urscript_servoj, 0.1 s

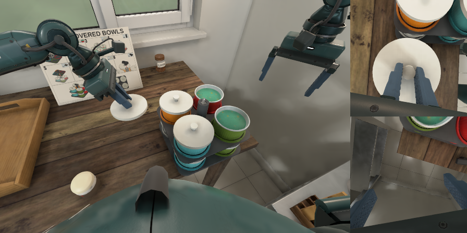R joints 98 69 -78 103 -82 109 -99, 419 -360 247, 0 0 -100, 70 71 0, 110. L joints 95 46 -88 106 -75 71 -24, 455 102 193, 5 -42 -91, -99 -12 0, 20. Torso joints 320. Base. Camera 108 -9 486, 67 -7 -74, -11 -99 0
servoj([1.7123, 1.2006, -1.3568, 1.7984, -1.4324, 1.8953, -1.7336]) # right
rq_move(0) # right
servoj([1.6601, 0.8069, -1.5349, 1.8549, -1.3125, 1.2472, -0.4156]) # left
rq_move(208) # left
set_torso([0.320])
set_base([0.000, 0.000, 0.0000])

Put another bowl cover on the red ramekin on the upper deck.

servoj([1.7118, 1.2006, -1.3570, 1.7972, -1.4327, 1.8948, -1.7348]) # right
servoj([1.7010, 0.7459, -1.5098, 1.8182, -1.2882, 1.2814, -0.3683]) # left
rq_move(231) # left
set_base([0.000, 0.000, 0.0003])
